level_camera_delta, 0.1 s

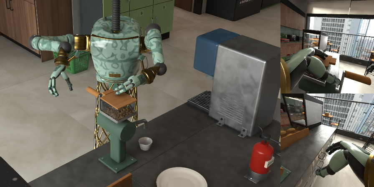R -298 824 1478, 40 82 -41, -72 0 -70, 60, tips 13 3 104, 18 76 105, 3 75 105. L -62 769 1417, -88 48 -4, 11 28 95, 76, tips 13 5 104, 18 -84 105, 3 -84 105. Camera 1083, 2 49 87, 100 -3 0

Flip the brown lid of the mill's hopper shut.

R486497497500500501501t500500500i500500500m500500500 L500505501500501501499t500501500i500500500m500501500
